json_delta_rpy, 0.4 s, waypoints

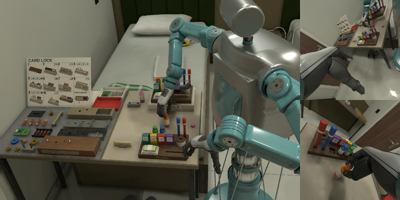R 326 -261 895, 0 0 -100, 88 48 0, 15, tips 15 33 124, 24 64 125, 6 62 125. L 395 305 1102, 1 0 -100, -47 88 -1, 96, tips 15 12 123, 21 -106 124, 4 -106 125. Base. Camera 728 971 1854, -21 -80 -55, -95 31 -9

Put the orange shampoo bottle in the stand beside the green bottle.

{"right": {"position": {"x": 70.6, "y": 36.9, "z": 81.5}, "rotation": {"roll": -2.6, "pitch": 1.4, "yaw": 24.1}, "grip": 0.01, "thumb": {"thumb_x": 0.1, "thumb_y": 8.0, "thumb_z": -2.0}, "index": {"index_x": -0.3, "index_y": -5.2, "index_z": -1.0}, "middle": {"middle_x": 0.1, "middle_y": -4.1, "middle_z": -2.0}}, "left": {"position": {"x": 0.2, "y": 0.2, "z": -0.1}}}
